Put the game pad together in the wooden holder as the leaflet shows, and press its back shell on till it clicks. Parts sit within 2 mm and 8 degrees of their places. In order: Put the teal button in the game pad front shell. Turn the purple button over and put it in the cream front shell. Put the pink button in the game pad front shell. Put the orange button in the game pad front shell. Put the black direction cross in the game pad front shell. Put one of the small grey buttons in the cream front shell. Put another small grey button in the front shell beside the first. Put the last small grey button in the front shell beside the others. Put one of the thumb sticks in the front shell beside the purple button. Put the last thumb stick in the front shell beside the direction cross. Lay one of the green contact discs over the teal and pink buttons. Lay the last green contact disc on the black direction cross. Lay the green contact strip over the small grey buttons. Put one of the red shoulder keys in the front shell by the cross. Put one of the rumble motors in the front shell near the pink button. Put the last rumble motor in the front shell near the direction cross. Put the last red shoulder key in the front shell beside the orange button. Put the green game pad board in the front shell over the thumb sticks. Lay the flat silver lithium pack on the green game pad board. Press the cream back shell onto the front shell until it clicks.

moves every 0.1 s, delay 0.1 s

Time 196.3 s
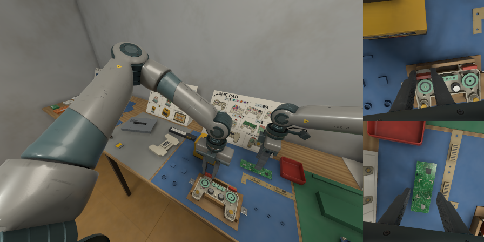C534 R590625339500600500448500414059e636531272 L529626325500600500585500448031e458518349

L499506499
L499506499
L499504499
L500504499
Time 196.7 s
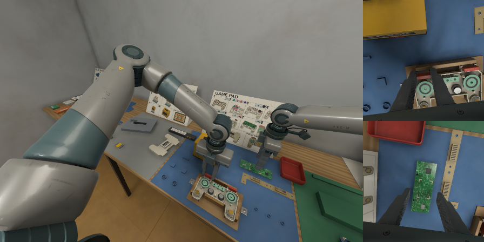C534 R590625339500600500448500414059e636531272 L529628325500600500585500448031e459519350

L500504499
hold
hold
hold
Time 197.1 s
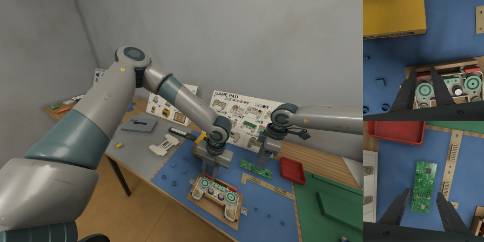C534 R590625339500600500448500414059e636531272 L529630325500600500585500448031e460520350

R499504499 L499500500500500500504
R500509500
R500518500
R500524500 L499499499
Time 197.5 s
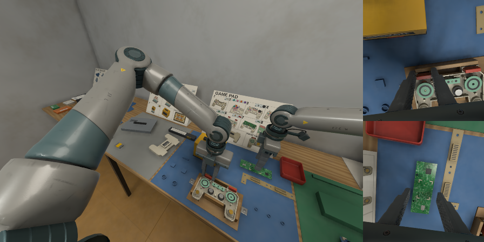C534 R590627339500600500448500414059e636532273 L529630325500600500585500448035e460520350

R499525499
R499520499e498510506 L499498499
R499512499 L499492499
R499506499 L498485500
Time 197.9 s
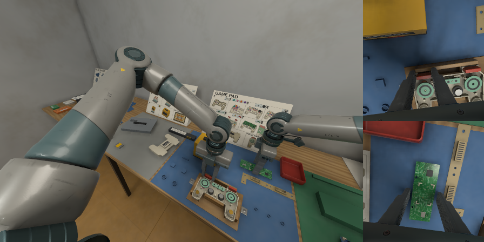C534 R590635339500600500448500414059e635536274 L529629325500600500585501448035e459520350

L491474503e483485496
R499500499500500500489 L481467507e469482496
L464469514500499500500e453484496
L451477519499499500506e440491498
